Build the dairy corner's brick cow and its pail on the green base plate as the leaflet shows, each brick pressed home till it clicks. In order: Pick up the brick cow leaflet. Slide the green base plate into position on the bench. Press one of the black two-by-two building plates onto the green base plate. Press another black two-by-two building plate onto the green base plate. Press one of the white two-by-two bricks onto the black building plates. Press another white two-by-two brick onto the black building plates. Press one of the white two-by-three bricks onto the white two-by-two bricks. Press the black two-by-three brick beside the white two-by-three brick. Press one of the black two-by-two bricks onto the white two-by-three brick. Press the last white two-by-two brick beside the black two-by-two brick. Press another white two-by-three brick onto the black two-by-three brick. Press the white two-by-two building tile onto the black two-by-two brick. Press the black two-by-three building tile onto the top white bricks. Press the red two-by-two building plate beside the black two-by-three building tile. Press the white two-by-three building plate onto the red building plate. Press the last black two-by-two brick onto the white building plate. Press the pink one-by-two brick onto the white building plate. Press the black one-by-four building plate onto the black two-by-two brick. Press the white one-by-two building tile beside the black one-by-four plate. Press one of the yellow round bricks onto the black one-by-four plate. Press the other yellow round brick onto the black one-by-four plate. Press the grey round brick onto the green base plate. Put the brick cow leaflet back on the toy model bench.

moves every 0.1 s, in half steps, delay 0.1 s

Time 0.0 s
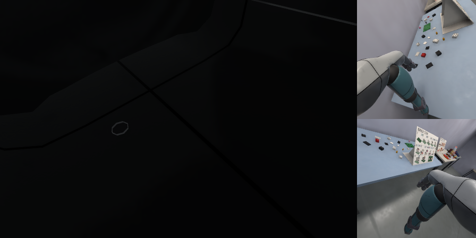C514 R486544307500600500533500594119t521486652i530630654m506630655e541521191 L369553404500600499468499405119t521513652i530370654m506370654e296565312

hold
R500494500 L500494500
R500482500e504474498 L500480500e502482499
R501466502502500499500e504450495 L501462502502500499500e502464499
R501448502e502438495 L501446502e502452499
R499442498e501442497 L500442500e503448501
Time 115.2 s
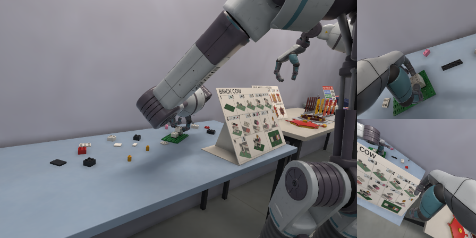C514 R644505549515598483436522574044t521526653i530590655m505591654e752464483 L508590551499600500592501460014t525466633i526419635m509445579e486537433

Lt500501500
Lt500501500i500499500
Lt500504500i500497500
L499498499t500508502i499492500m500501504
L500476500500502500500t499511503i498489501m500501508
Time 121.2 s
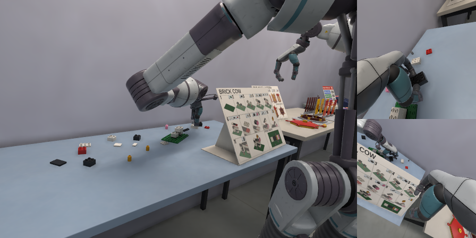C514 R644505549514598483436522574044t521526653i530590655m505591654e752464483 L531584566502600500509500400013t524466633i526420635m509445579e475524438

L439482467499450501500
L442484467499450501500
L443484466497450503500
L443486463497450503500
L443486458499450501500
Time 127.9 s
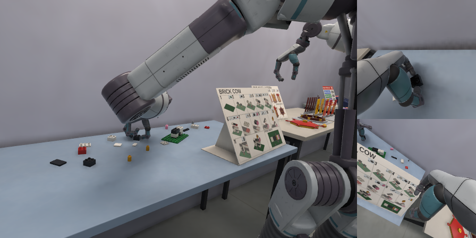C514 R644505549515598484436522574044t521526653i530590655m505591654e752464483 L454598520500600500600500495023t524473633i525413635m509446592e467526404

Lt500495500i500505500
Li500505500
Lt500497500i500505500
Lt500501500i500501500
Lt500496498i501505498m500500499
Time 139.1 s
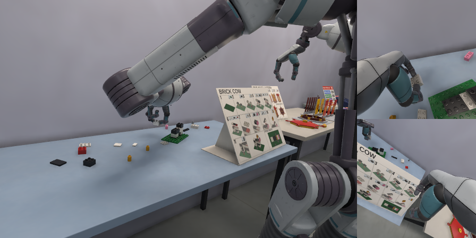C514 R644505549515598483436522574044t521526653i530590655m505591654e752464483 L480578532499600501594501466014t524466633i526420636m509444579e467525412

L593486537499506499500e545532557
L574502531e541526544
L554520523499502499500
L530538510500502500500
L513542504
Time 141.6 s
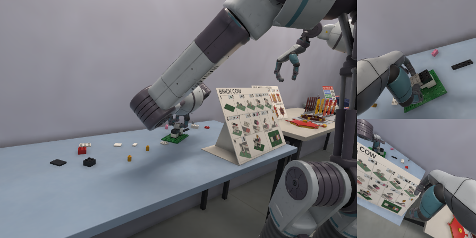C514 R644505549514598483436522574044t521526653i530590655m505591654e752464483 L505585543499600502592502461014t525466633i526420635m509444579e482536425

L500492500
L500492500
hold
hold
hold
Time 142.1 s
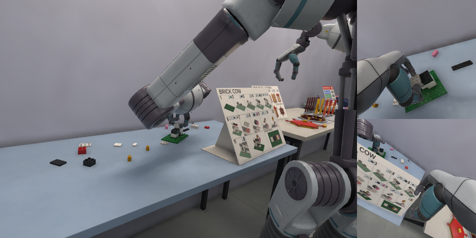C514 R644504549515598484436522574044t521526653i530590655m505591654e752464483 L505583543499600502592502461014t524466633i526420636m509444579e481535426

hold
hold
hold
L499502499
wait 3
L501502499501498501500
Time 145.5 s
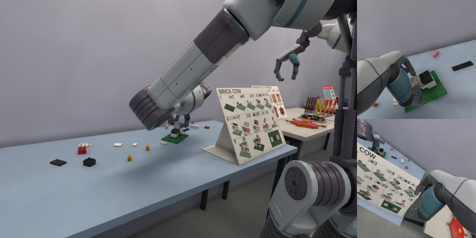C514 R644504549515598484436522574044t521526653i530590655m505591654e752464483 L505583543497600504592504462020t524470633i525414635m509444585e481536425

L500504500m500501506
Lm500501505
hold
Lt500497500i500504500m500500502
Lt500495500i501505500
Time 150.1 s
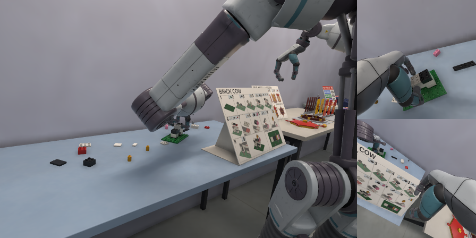C514 R644505549515598483436522574044t521526653i530590655m505591654e752464483 L505583543496600503594505466030t524476634i525407636m509445583e483537426

L507448513499510499500m500500507e486480517
L513454527499520499500t500501501m500500506e484478524
L521466550499528499500t499501501m500501505e491480534
L530480564499536499500t500501501m500501503e499484541
L535488575499542499500e500482542
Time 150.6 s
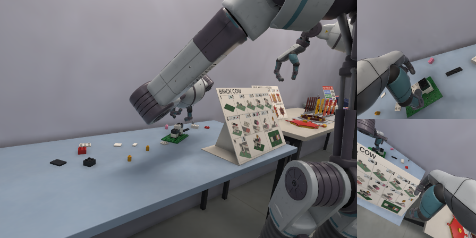C514 R644505549515598483436522574044t521526653i530590655m505591654e752464483 L509573551497600503587504451034t522479638i524405640m509445592e480533431

L537496576499546499500t501500500e500480540
L535500575500548497500e499480538
L534500574503548497500
L534502571501548499500
L532498572500548497500
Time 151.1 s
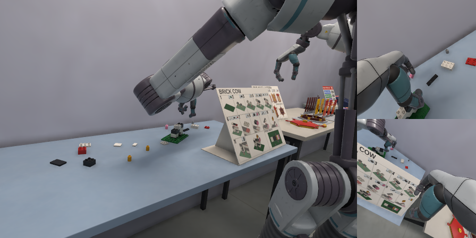C514 R644505549515598483436522574044t521526653i530590655m505591654e752464483 L518572570498600502559503419033t524479638i524405640m509446592e481528443

L532498572501548496500
L532502572501548496500
L530506567501544499500
L527510564501540499500e513478544
L527520555501536499500
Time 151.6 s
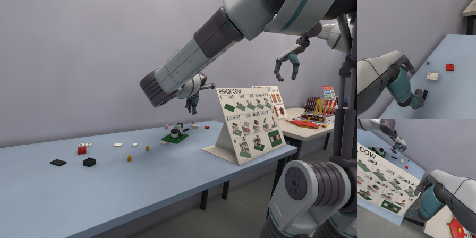C514 R644505549515598484436522574044t521526653i530590655m505591654e752464483 L527572589499600500521500402033t524479638i524405640m509446592e484523455

L521528550501532499500
L518542541501528499500
L514550534501526499500
L508554520501522499500
L503552511501518499500
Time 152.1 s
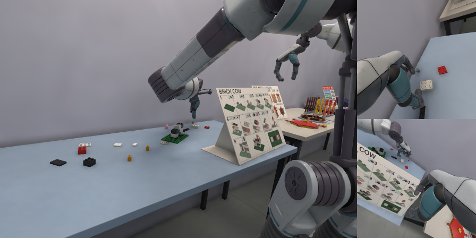C514 R644505549515598483436522574044t521526653i530590655m505591654e752464483 L532583601499600500491500400033t524479638i524405640m509446592e490520466

L501534501501510499500
L500514500
hold
hold
L500522497t500498497i500502497
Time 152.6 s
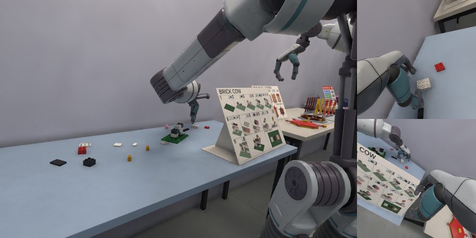C514 R644505549515598484436522574044t521526653i530590655m505591654e752464483 L532588601500600500486500401033t524479638i524405640m509446592e492521466

L500540500t501495495i501505495
L501550499
L500540500i500504498
L500524500t500498499i501504500
L499510499i501505500
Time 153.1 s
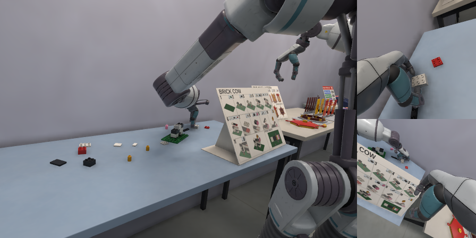C514 R644505549515598483436522574044t521526653i530590655m505591654e752464483 L533597601500600500486500401026t524474634i525411635m509446592e495524466

Lt500498500i501505500
Lt500495500i500505500
L500500500i500505500
Lt500496500i500505500
Lt500497500i501505500
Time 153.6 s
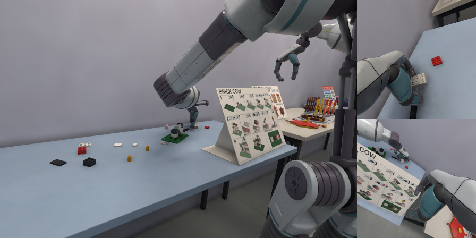C514 R644505549515598483436522574044t521526653i530590655m505591654e752464483 L532598601500600500486500401017t524469633i526418635m509446592e495524466

Lt500499499i500502499
Lt500493497i501507496m500500497
Lt501487495i502512494m500501496
L500496500t501486495i502514493
L500476500t501485495i503517493m500500496
L499454499500504500500m500500496
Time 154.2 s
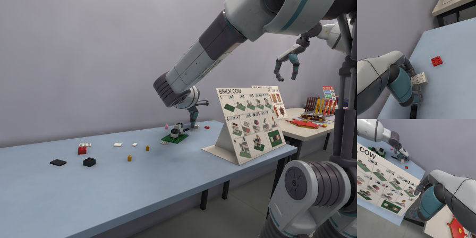C514 R644505549515598483436522574044t521526653i530590655m505591654e752464483 L533597601500600500486500401013t525467633i526419635m509447589e495524466

L497438492500514500500m500500496
L493434482499526499500m500500496e455464494
L486444469499532499500e446464486
L482456459499534499500m500500496e448470476
L479474445499536499500e449476466
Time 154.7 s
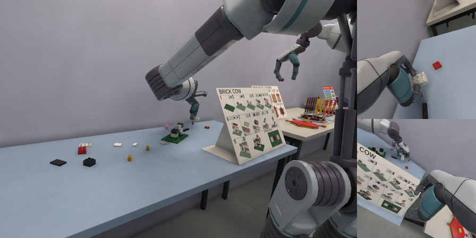C514 R644505549514598483436522574044t521526653i530590655m505591654e752464483 L531582597500600501471501404013t526466633i526420636m509446583e485517464

L473480439500540497500
L470488431499546499500i503517491m500498498
L470492428499550499500
L470490431497552497500
L469492432497552497500
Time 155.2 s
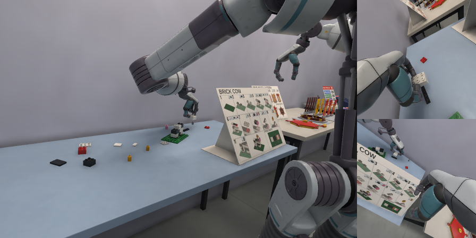C514 R644505549514598483436522574044t521526653i530590655m505591654e752464483 L524578581499600501437501422014t526466633i526420636m509445579e472511453

L469492432497550497500
L470492433497550500500
L472492432497550500500
L470494431496552499500
L469492426496552499500
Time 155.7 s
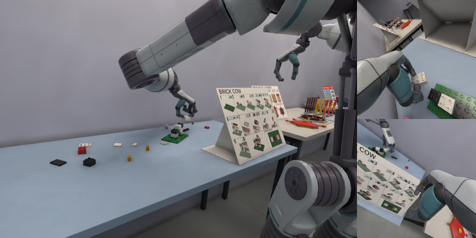C514 R644505549514598483436522574044t521526653i530590655m505591654e752464483 L516575563500600501409500459014t526466633i526420636m509444579e465507446

L468492425497550500500e477478483
L468494425497548500500e476476479
L468500425497544500500
L473514436497538500500
L477528449497530500500
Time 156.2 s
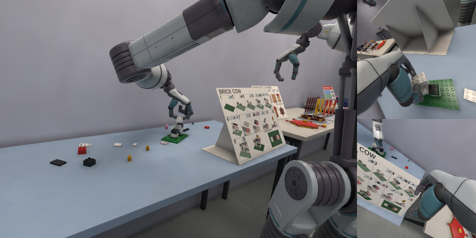C514 R644505549514598483436522574044t521526653i530590655m505591654e752464483 L508574543500600501400500502014t526466633i526420636m509444579e459502439

L489540469496520499500
L494544486497512500500t499486495
L499532496
hold
hold
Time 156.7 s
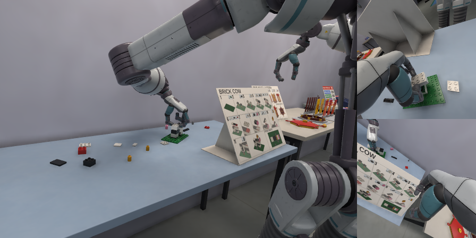C514 R644505549515598483436522574044t521526653i530590655m505591654e752464483 L504583536500600499402501519014t526466633i526420636m509444579e460504438

hold
hold
hold
L500502503497508497500
L497500506496514496500
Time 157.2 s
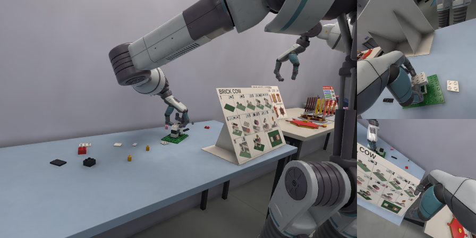C514 R644505549515598483436522574044t521526653i530590655m505591654e752464483 L504582535500600499402500519014t525466633i526420636m509444579e460504438

L493500510496514496500
L493500513497512497500
L496500507
hold
L500500500
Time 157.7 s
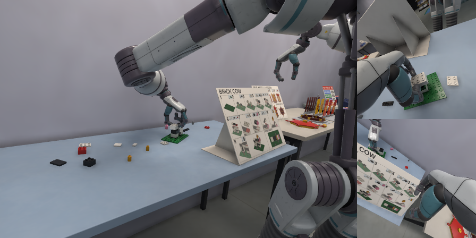C514 R644505549515598483436522574044t521526653i530590655m505591654e752464483 L503583538503600496404504529014t525466633i526420636m509444579e463506444

hold
hold
L501502504
L503504506
L501508504500502500500
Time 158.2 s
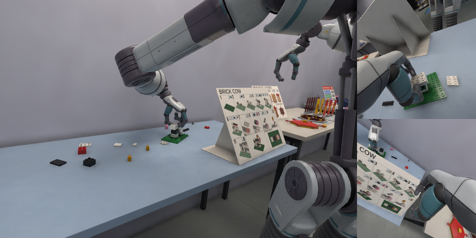C514 R644505549515598483436522574044t521526653i530590655m505591654e752464483 L503583538503600496404504529014t525466633i526420636m509444579e463506444

L499512501
L499512501
L500512500
L500514500t498486495i504518491
L497518500
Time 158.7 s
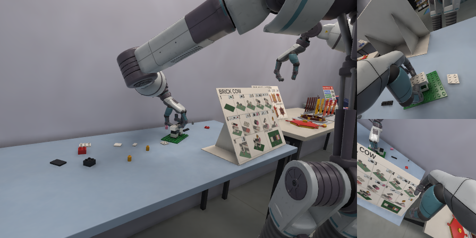C514 R644505549515598484436522574044t521526653i530590655m505591654e752464483 L504585538503600496405504530014t525466633i526420636m509444579e464507445

L497522500
L499520501
L497520500
Lt501486495i501516493
hold
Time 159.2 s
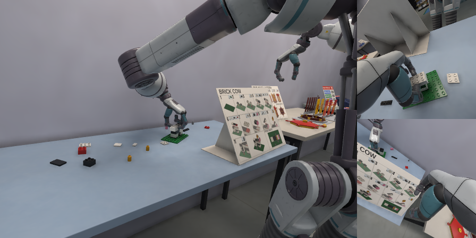C514 R645505548514598483436522574044t521526653i530590655m505591654e752464483 L503586538503600496405504530014t524466633i528420635m509444579e465507446

hold
L500508500t501489497i501513495
L500500500t500497499i501505499
L501500501t500501500i501500500
hold
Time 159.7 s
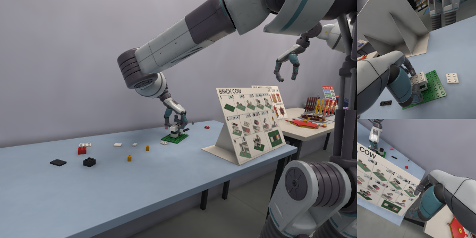C514 R644505549515598483436522574044t521526653i530590655m505591654e752464483 L503586538503600496405504530014t524466633i526419636m509444579e465507445

Lt500502500i500499500
hold
Lt500504500i500497499
L500498500t500508500i499491499m500501504
L499476499t499511503i498488500m500500507e489484497
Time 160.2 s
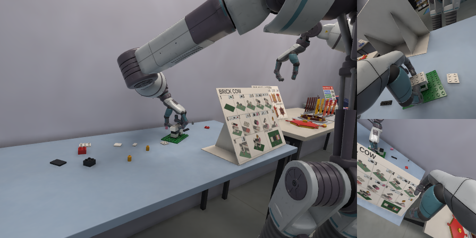C514 R644505549515598484436522574044t521526653i530590655m505591654e752464483 L504586538503600496405504530019t524470633i527416635m509444579e465507445

L497454497t498508506i497490505m500500507
L484444490500498500500t499503504m500500508
L468452476500496500500t500501502m500500506
L439466462500492500500t500500501m500501505
L418478449500492500500m500500503
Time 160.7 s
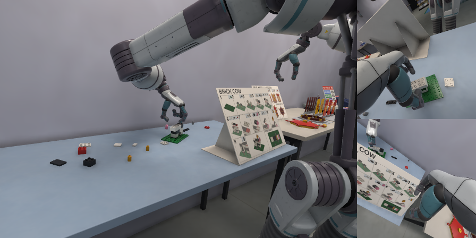C514 R644505549514598483436522574044t521526653i530590655m505591654e752464483 L499574535502600497404503528034t523479638i524404640m509445590e459502441

L400490436500490500500
L390496429501488501500t501500500e452448424
L387500426501486501500e455442424
L387498429501486501500
L387500429501486501500
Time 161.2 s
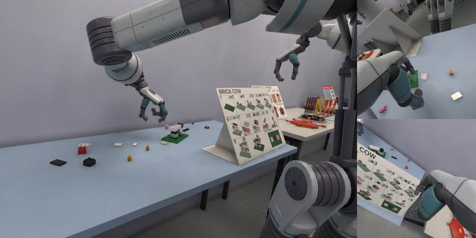C514 R644505549514598484436522574044t521526653i530590655m505591654e752464483 L471573518502600498401502517034t524479638i524404640m509445592e447489423

L388500431501486501500
L402504439500488503500
L418510449500490503500
L435526457500492500500
L446538466500494500500
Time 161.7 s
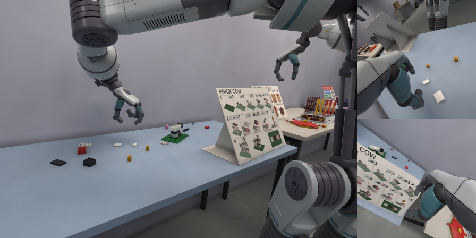C514 R644505549514598484436522574044t521526653i530590655m505591654e752464483 L445574501501600500400501506034t524479638i524404640m509445592e441477409

L458552474500494503500
L469560483500494503500
L483564489
L493556496500498503500e510528513
L499534499e506512508
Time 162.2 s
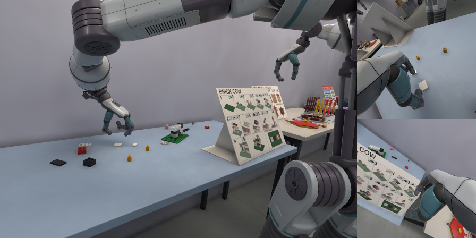C514 R644505549515598484436522574044t521526653i530590655m505591654e752464483 L436589496501600499400501501034t524479638i524404640m509445592e443482408

hold
hold
L501502499
L500504500t500498497i500502497
L500518500t500495495i501505495
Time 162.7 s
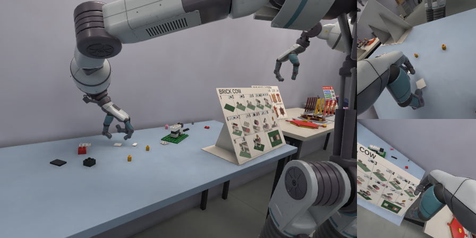C514 R644505549515598483436522574044t521526653i530590655m505591654e752464483 L436592496500600500400500501033t524479638i524405639m509445592e444484409

L503534500501500499500i501505496
L503542500t500496497i501504498
L500538500i500504500
L500522500i501505500
Lt501498500i501505500
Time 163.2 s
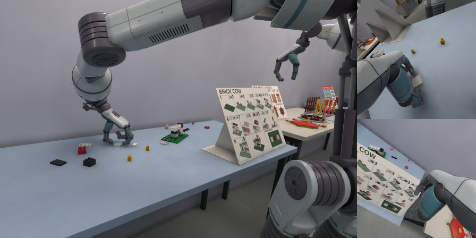C514 R644505549515598483436522574044t521526653i530590655m505591654e752464483 L437600496501600500400501501025t524473633i525412635m509445592e446490411

Lt501495500i501505500
Li500505500
Lt500496500i500505500
Lt499497500i500505500
Lt500497500i501505500
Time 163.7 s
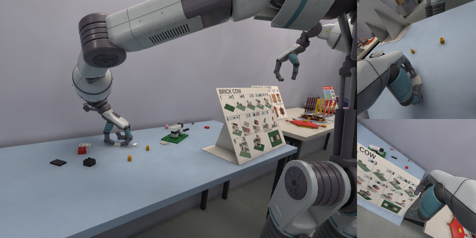C514 R644505549515598483436522574044t521526653i530590655m505591654e752464483 L437600496500600500400500501015t525468633i526420635m509445592e446490411

Lt500497500i500502500
Lt500499499i500502499
Lt500497499i500504498m500501497
L500500500t500495498i501506497m500501496
L500488500
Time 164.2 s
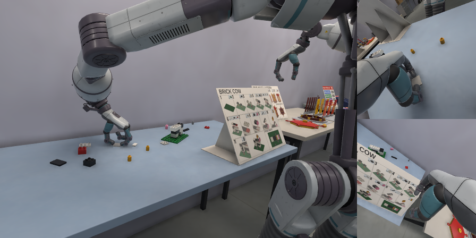C514 R644505549515598483436522574044t521526653i530590655m505591654e752464483 L437600496500600500400500501013t524467634i526421636m509446591e446490411

L500476500t500494497i501508497m500500496
L500468500m500500496
L503472500500502500500m500500496
L501484501m500500496
hold
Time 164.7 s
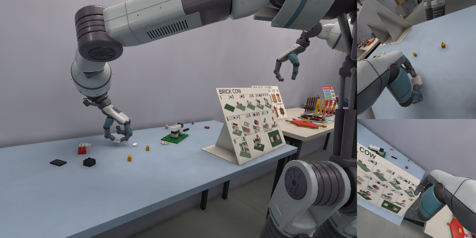C514 R644505549515598483436522574044t521526653i530590655m505591654e752464483 L437594495500600500400500502013t524466634i526421636m509446585e444486409

L499500501m500500496
hold
hold
Lm500499498
L501498499
hold
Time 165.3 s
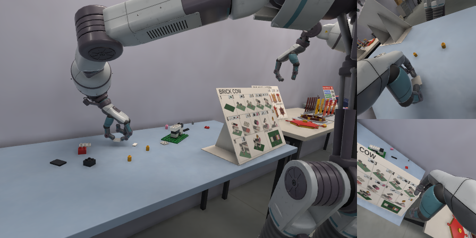C514 R644505549515598483436522574044t521526653i530590655m505591654e752464483 L437594496500600500400500502013t524466634i526421636m509446580e444486410

hold
hold
hold
hold
L501500501e504518493
Le508530489
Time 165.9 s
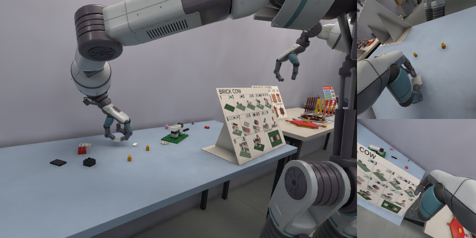C514 R644505549515598483436522574044t521526653i530590655m505591654e752464483 L437594496500600500400500502013t524466634i526421636m509445579e444486409

L501502499e511534489
L499496504e513530490
Le514534492
Le511528492
L500500500
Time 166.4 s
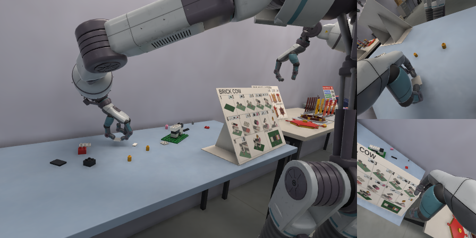C514 R644505549515598483436522574044t521526653i530590655m505591654e752464483 L437594496501600500400501501013t524466634i526421636m509445579e447494407

hold
hold
hold
L501482501
L507464504
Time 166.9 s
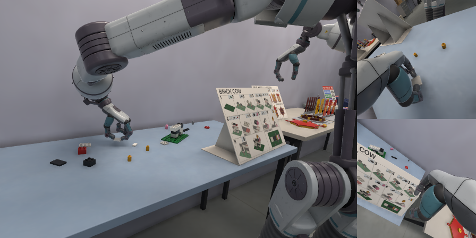C514 R644505549515598483436522574044t521526653i530590655m505591654e752464483 L437593496500600500400500501013t524466634i526421636m509445579e448496406

L524460518500504500500
L548472534500506500500
L576478557500510500500
L592480572499514499500
L602482579499516499500
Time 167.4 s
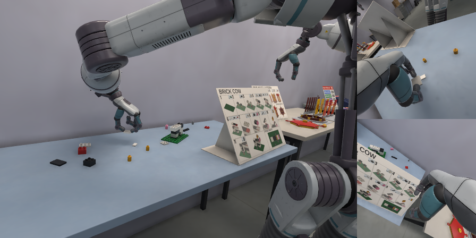C514 R644505549515598483436522574044t521526653i530590655m505591654e752464483 L449585505500600500400500507013t524466634i526421636m509445579e447495408

L603482581499516499500
L606482581501518499500
L605480579501520499500e537532579
L605482579500520500500
L602480582500520500500
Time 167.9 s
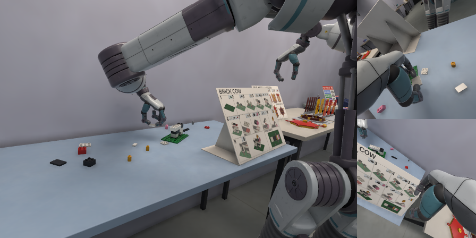C514 R644505549515598483436522574044t521526653i530590655m505591654e752464484 L477579527500600500403500524013t524466634i526421636m509445579e456505426

L605482582500518500500
L603482581500516500500
L596490574500514500500
L581498564500512500500
L555512544
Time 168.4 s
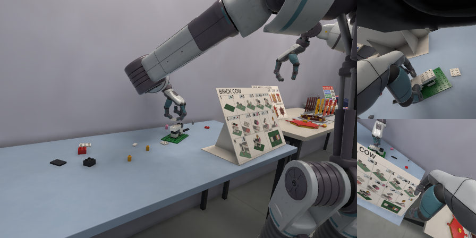C514 R644505549515598483436522574044t521526653i530590655m505591654e752464483 L504575548500600500408500539013t524466634i526421636m509445579e471512450

L530524524501504499500
L510522507
hold
hold
hold
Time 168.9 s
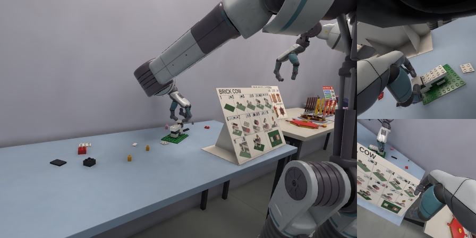C514 R644505549515598484436522574044t521526653i530590655m505591654e752464483 L509578552501600500409501541013t524466634i526421636m509445579e478514458

L501502501493498504500
L501502504487498507500
L503500506482498510500
L501500504480498511500
L503500503477498511500
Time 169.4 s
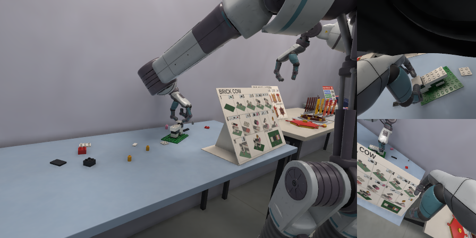C514 R644505549515598483436522574044t521526653i530590655m505591654e752464483 L509579552496599490408500540013t524466634i526421636m509445579e480513462

L503502503477500511500
L503502503480500511500e525480542
L503504503484498510500
L500500503490498507500
L501502499496500501500
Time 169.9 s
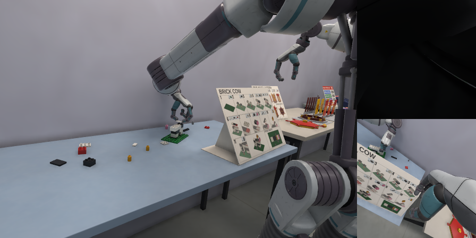C514 R644504549515598484436522574044t521526653i530590655m505591654e752464483 L510579552487595473408498539013t524466634i526421636m509445579e487510472

hold
hold
L499500499510502496500
L499498499520502492500e462504462
L497494497525502489500
